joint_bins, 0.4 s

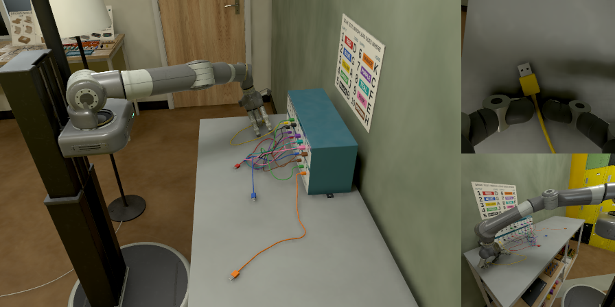R joints -14 91 65 54 110 -76 -2, 684 451 5, 26 -1 -97, 9 -100 3, 8, tips 0 -16 157, 30 124 157, 0 15 160, -30 125 157. Torso joints 889. Base. Camera 477 -1133 893, 3 83 -55, 100 -7 -5

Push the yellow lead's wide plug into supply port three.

134 128 132 134 123 135 97 14 128 128 128 128 128 128 128 128 128 128 128 128 128 128 128 128
